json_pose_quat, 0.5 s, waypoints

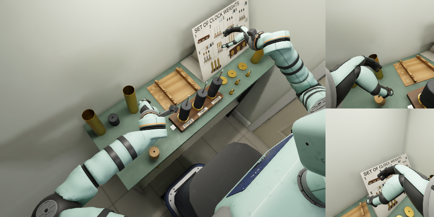R 469 -350 321, 62 44 -64, 58 -82 0, 58, tips 12 4 104, 20 75 106, 5 75 105. L 448 37 222, 4 -51 -86, -99 -12 2, 58, tips 13 -4 105, 20 -75 106, 6 -74 105. Base. Camera 186 235 866, 34 -31 -89, -65 -76 2
{"right": {"position": [0.469, -0.350, 0.321], "rotation": [0.128, -0.865, -0.273, -0.402], "gripper": 0.058, "thumb": [0.012, 0.004, 0.104], "index": [0.020, 0.075, 0.106], "middle": [0.005, 0.075, 0.105]}, "left": {"position": [0.448, 0.037, 0.222], "rotation": [0.183, 0.725, -0.637, 0.190], "gripper": 0.058, "thumb": [0.013, -0.004, 0.105], "index": [0.020, -0.075, 0.106], "middle": [0.006, -0.074, 0.105]}, "base": [0.000, 0.000, 0.000]}

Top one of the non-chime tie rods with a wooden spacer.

{"right": {"position": [0.469, -0.350, 0.322], "rotation": [0.127, -0.865, -0.273, -0.401], "thumb": [0.013, 0.003, 0.104], "index": [0.020, 0.074, 0.105]}, "left": {"position": [0.469, 0.109, 0.132], "rotation": [0.208, 0.680, -0.671, 0.210], "gripper": 0.059, "thumb": [0.012, -0.003, 0.105]}}
